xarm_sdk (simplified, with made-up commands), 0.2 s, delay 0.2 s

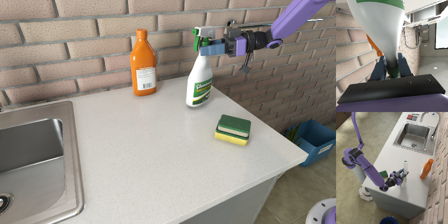R 550 -49 1115, 44 88 -17, -89 45 0, 32. Camera 25 329 1305, 74 -36 -57, -43 -90 2
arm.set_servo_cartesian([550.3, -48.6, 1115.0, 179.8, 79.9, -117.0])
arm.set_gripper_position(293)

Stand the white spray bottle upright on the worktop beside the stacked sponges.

arm.set_servo_cartesian([550.0, -51.3, 1099.7, 179.3, 80.0, -117.3])
arm.set_gripper_position(546)
